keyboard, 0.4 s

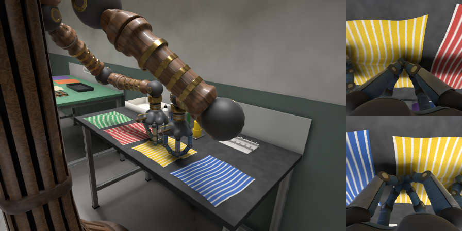R 32 511 902, 0 100 1, 2 0 100, 0, tips 0 -10 174, 12 0 170, -1 3 170, -14 1 172. L -84 505 1028, 0 100 -1, -100 0 2, 0, tips 0 0 178, 12 -1 185, 0 -19 179, -18 0 179. Base. Camera 529, 1 33 94, 100 -2 0

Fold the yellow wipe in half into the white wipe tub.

R> f1 w1 L> d1 s1 middle 0 4 0 ring 7 0 0
